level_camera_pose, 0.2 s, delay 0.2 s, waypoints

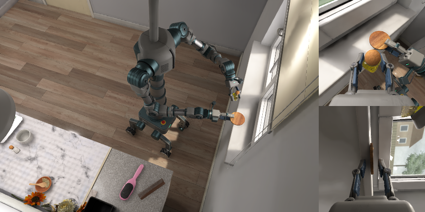R 481 1377 680, 99 0 -15, 0 -100 0, 33. L 509 1296 787, 32 66 -68, -91 -1 -42, 42. Base. Camera 1510, 0 87 49, 100 0 0
R620844420599500485500400500033 L627824447532566432409499458042 B500500500

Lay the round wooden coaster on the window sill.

R620844420599501485501400500033 L627824447532566432409499458032 B500500501
